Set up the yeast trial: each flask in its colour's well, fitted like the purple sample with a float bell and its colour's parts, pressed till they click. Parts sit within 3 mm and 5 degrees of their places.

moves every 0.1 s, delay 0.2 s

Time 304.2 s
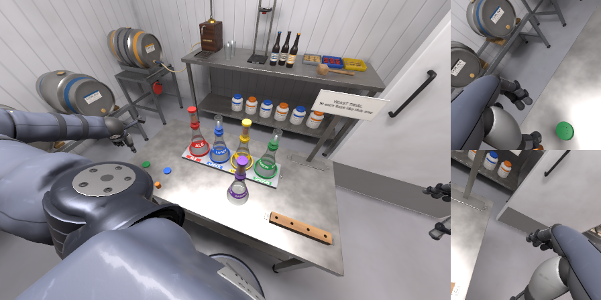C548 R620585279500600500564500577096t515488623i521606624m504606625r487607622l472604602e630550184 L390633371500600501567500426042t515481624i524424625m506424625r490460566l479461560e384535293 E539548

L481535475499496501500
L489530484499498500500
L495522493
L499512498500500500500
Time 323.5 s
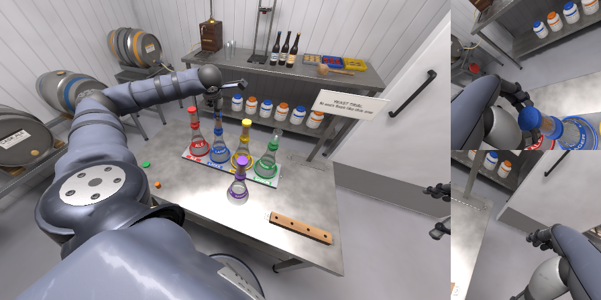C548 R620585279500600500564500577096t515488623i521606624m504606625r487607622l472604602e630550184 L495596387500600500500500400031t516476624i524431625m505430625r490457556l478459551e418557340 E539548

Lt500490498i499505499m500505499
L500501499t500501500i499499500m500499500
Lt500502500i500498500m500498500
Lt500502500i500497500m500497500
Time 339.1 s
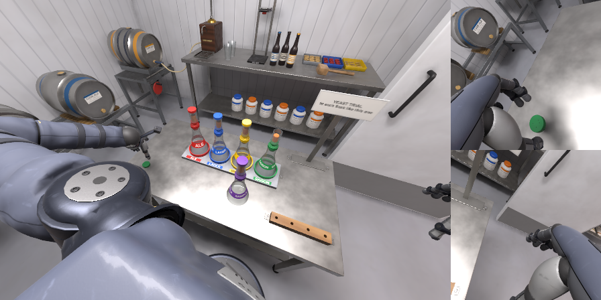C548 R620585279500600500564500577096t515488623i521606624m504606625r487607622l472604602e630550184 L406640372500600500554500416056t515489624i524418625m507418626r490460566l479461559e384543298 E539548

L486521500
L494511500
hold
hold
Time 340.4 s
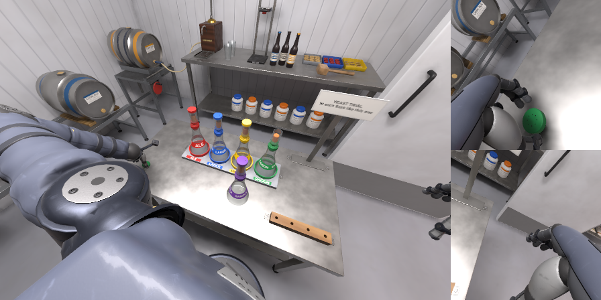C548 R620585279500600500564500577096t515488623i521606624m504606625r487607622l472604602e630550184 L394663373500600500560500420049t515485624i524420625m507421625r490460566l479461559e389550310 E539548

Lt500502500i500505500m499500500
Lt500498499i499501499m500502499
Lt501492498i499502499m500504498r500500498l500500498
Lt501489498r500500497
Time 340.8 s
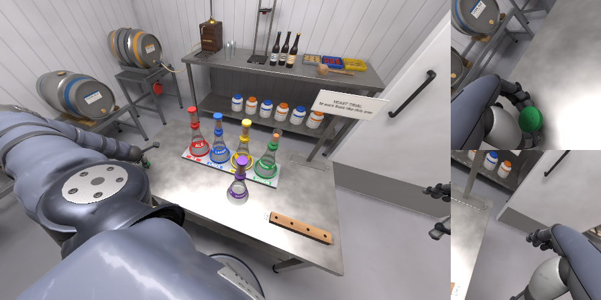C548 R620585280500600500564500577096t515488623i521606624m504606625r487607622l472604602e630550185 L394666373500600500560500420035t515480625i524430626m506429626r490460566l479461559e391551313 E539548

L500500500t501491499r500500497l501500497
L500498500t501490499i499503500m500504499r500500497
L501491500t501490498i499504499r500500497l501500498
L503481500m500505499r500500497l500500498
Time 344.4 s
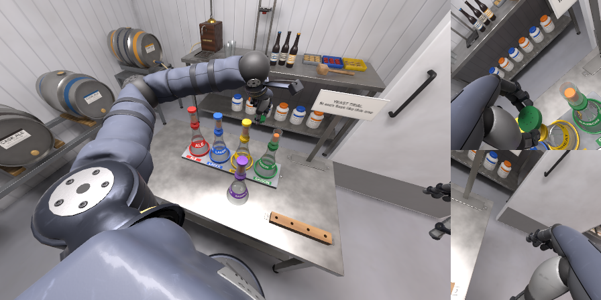C548 R620585279500600500564500577096t515488623i521606624m504606625r487607622l472604602e630550184 L538582363499600500449500414033t515478624i523429625m507429625r490458556l478458551e444552351 E539548

L531515500e529504501
L518514500e516506500
L507509500501500499500
hold
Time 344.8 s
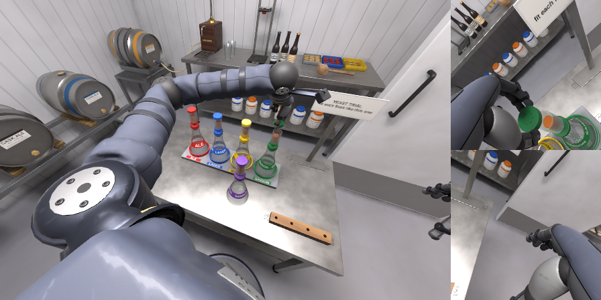C548 R620586279500600500564500577096t515488623i521606624m504606625r487607622l472604602e630551184 L554589363499600500448499415033t515478624i523429625m507429625r490458556l478458551e461555353 E539548

hold
hold
hold
hold
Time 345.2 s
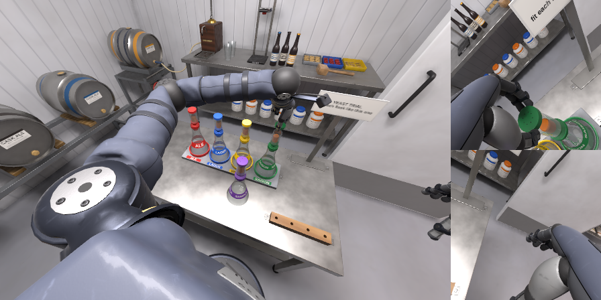C548 R620585279500600500564500577096t515488623i521606624m504606625r487607622l472604602e630551184 L556590363500600501448500415033t515478624i523429625m507429625r490458556l478458551e464556353 E539548

L499506499t499487497i500506499m499507498r500499500
L498511499499500499500t499486497
L499512499t500485497i500507499m500509497
L500509500500500500500t502482496i499509499m500511497
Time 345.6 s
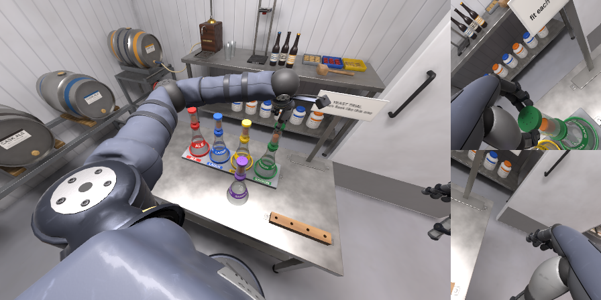C548 R620585279500600500564500577096t515488623i521606624m504606625r487607622l472604602e630551184 L555592363500600500448500415033t514478624i524430625m506429625r490457556l478458551e463556353 E539548

L500507500t503470490i498514496m500516494r500500501l501501501
L500507500t504464487i497517495m499519493
L499508499t505462486i497518494m499520492r499500500
L499509500t505466488i498516495m499519493r500500499l500500499
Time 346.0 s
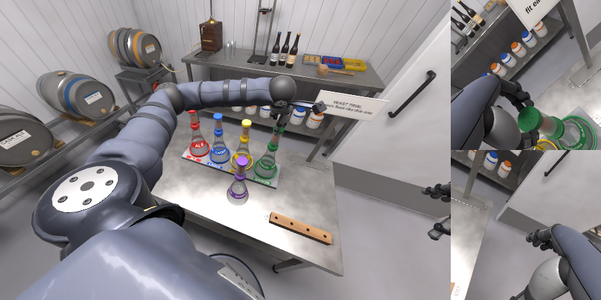C548 R620585279500600500564500577096t515488623i521606624m504606625r487607622l472604602e630551184 L555596363500600500448500415031t513477624i524431625m506430625r490457557l478458551e463558353 E539548

L498511500t504471491i498513496m500516494l500499499
L498515500t505468489i498515496m500517494
L498519500t505464487i497517495m500519493
L498521501t505463485i497519494
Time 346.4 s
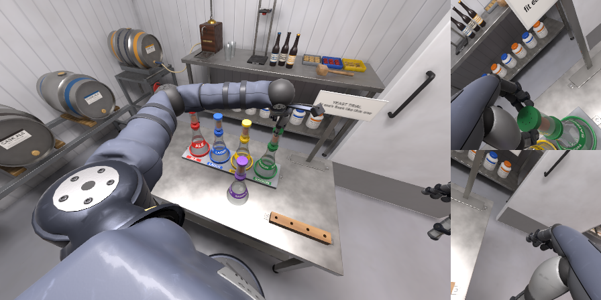C548 R620585280500600500564500577096t515488623i521606624m504606625r487607622l472604602e630551185 L556597363501600501448502415031t513477624i524431625m505430625r490457556l478458551e462559353 E539548

Lt505463486
hold
L498516501
L498512501
L498509501
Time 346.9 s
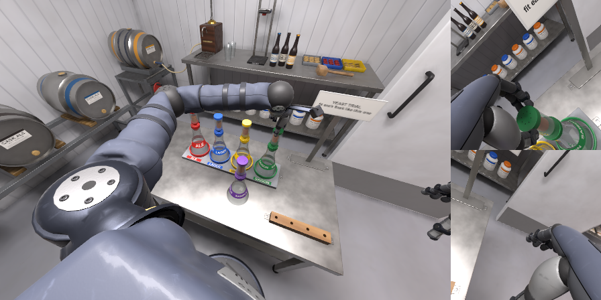C548 R620585280500600500564500577096t515488623i521606624m504606625r487607622l472604602e630551186 L556597363502600502448503415031t513476624i524431625m505430625r490457556l478458551e462560354 E539548

L499505501
L499503501
L499501501
L499497501
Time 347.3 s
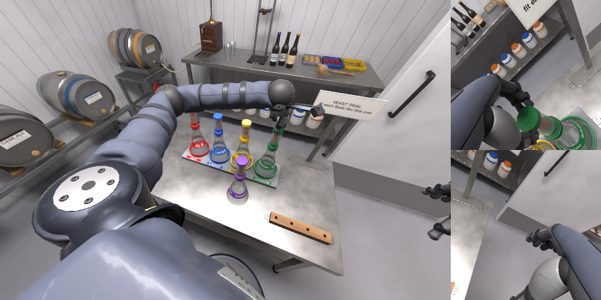C548 R620585280500600500564500577096t515488623i521606624m504606625r487607622l472604602e630551185 L556597363501600501448501415031t513477624i524431625m505430625r490457556l478458551e462560353 E539548

L499494500e499492501
L500491500t505466487i498517495m500518493e499491501
L500490499t505464487m500519493e501496500
Lt505463485i497518494m500520492e501499500
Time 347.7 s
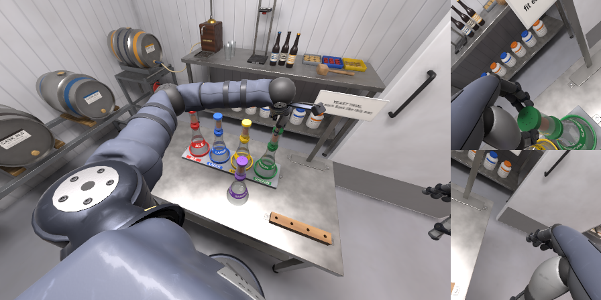C548 R620585279500600500564500577096t515488623i521606624m504606625r487607622l472604602e630550184 L555596362500600500448500415031t513477624i524431625m505430625r490457556l478458551e462558352 E539548

Lt505466488i497517495m500518493
L500498501t505465487m500519493
Lt505463485i498519494m500520492
hold
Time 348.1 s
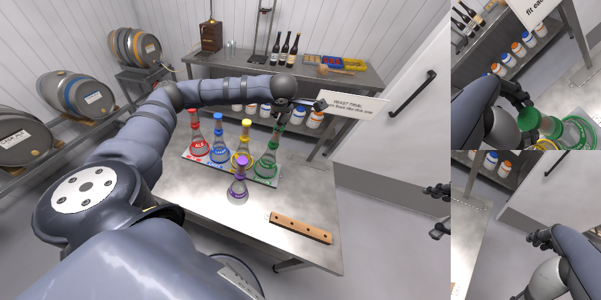C548 R620585279500600500564500577096t515488623i521606624m504606625r487607622l472604602e630550184 L555593362500600500448500415031t514477624i524431625m506430625r490457556l478458551e463557353 E539548

hold
hold
Lt504464487i496517495
hold
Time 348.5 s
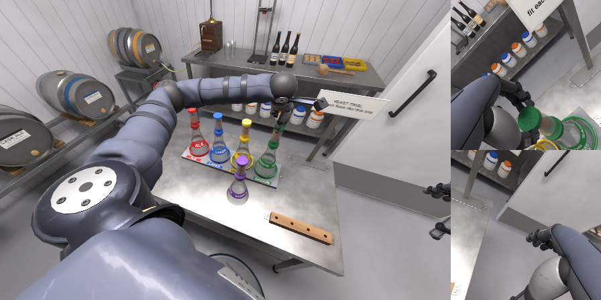C548 R620585279500600500564500577096t515488623i521606624m504606625r487607622l472604602e630550184 L555593363500600500448500415031t514477624i525432625m506430625r490457556l478458551e463556353 E539548

Lt504466487m499518492
L499499499t504467488i497516495m499518493
hold
hold
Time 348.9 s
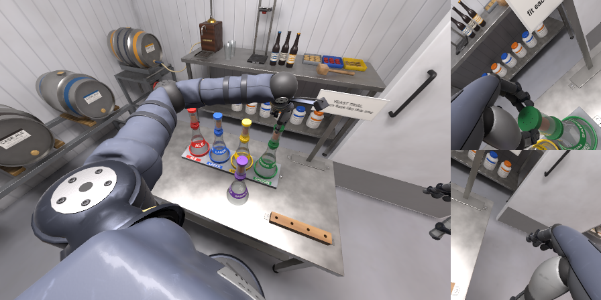C548 R620585279500600500564500577096t515488623i521606624m504606625r487607622l472604602e630550184 L555593363500600500448500415031t514477624i524431625m506430625r490457556l478458551e463556353 E539548

hold
hold
hold
hold
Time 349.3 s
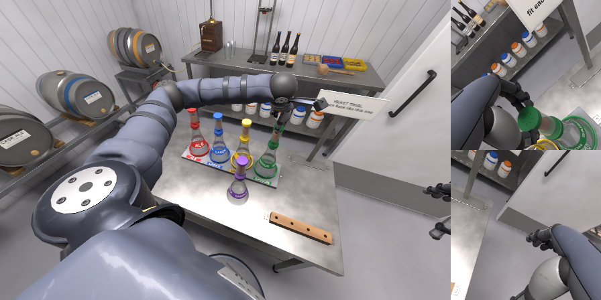C548 R620585279500600500564500577096t515488623i521606624m504606625r487607622l472604602e630550184 L555593362500600500448500415031t514477624i524431625m506430625r490457556l478458551e462557353 E539548

hold
hold
L501501499
L502503499
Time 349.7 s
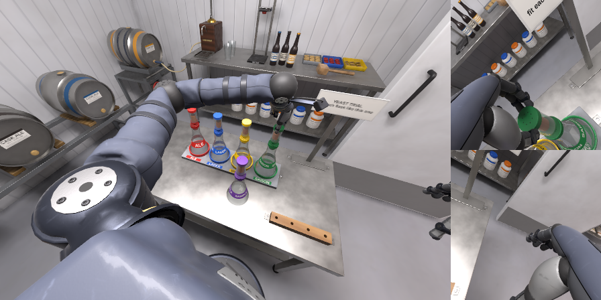C548 R620585279500600500564500577096t515488623i521606624m504606625r487607622l472604602e630550184 L555593363500600500448500415031t514477624i524431625m506430625r490457556l478458551e462557353 E539548

L502504499
L502504499
L502503499
L501503499
